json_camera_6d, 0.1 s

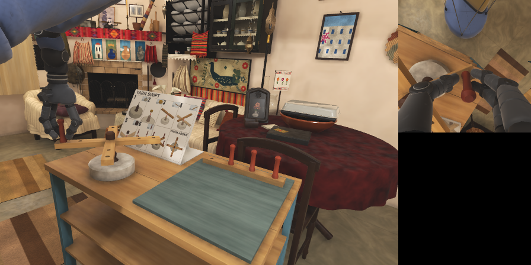R -483 2 830, -8 95 31, -98 -13 15, 23, tips 0 -23 176, 15 22 178, -15 23 178. Base. Camera 446, 5 -95 -31
{"arm": {"position": [-0.483, 0.002, 0.830], "rotation": [-0.187, 0.288, -0.939, -0.979, -0.134, 0.154], "gripper": 0.023, "thumb": [0.000, -0.023, 0.176], "index": [0.015, 0.022, 0.178], "middle": [-0.015, 0.023, 0.178]}, "base": [0.000, 0.000, 0.000]}

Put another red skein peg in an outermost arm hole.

{"arm": {"position": [-0.483, 0.002, 0.830], "rotation": [-0.187, 0.287, -0.939, -0.979, -0.134, 0.154], "gripper": 0.030, "thumb": [0.000, -0.027, 0.176], "index": [0.015, 0.025, 0.178], "middle": [-0.015, 0.026, 0.178]}, "base": [0.000, 0.000, 0.000]}
